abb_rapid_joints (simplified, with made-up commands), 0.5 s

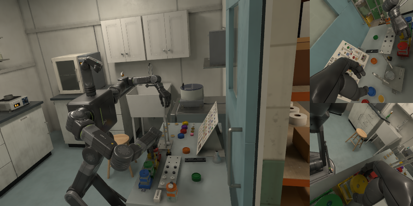R joints 64 23 -86 99 93 -62 -52, 315 39 96, 0 -1 -100, -50 86 -1, 47, tips 15 17 124, 24 78 125, 5 78 125, -10 43 56, -22 42 51. L joints 69 99 -63 112 112 -62 -29, 351 415 303, 0 0 -100, -77 64 0, 27, tips 15 -26 125, 24 -67 125, 6 -68 125, -10 -40 66, -21 -39 60. Torso joints 370. Base. Camera 704 -1139 867, -25 91 -32, 97 23 -10
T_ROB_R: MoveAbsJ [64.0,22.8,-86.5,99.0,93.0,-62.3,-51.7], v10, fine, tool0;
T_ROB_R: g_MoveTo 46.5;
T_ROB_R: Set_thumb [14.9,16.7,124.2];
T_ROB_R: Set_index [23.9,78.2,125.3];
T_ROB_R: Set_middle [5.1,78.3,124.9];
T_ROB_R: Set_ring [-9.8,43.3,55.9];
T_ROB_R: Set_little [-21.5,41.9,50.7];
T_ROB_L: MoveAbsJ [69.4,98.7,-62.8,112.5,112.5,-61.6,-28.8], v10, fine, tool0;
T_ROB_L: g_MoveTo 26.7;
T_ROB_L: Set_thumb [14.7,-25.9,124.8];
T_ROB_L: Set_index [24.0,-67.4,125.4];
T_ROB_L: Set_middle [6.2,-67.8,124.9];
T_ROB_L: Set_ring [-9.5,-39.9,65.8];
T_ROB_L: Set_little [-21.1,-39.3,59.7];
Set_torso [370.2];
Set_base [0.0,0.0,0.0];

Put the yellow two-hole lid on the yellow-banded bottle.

T_ROB_R: MoveAbsJ [55.9,28.8,-85.8,118.5,43.3,-58.7,23.9], v200, fine, tool0;
T_ROB_R: g_MoveTo 31.8;
T_ROB_R: Set_thumb [15.9,48.7,115.2];
T_ROB_R: Set_index [21.9,61.8,122.5];
T_ROB_R: Set_middle [5.5,61.5,120.1];
T_ROB_R: Set_ring [-10.0,43.5,55.7];
T_ROB_R: Set_little [-21.2,41.9,50.6];
T_ROB_L: MoveAbsJ [69.3,98.7,-62.9,112.4,112.5,-61.6,-28.9], v10, fine, tool0;
T_ROB_L: g_MoveTo 27.0;
T_ROB_L: Set_thumb [14.8,-25.9,124.8];
T_ROB_L: Set_middle [6.2,-67.9,124.9];
T_ROB_L: Set_ring [-9.6,-39.8,65.7];
T_ROB_L: Set_little [-20.9,-39.4,59.8];
Set_base [0.0,-0.1,0.0];
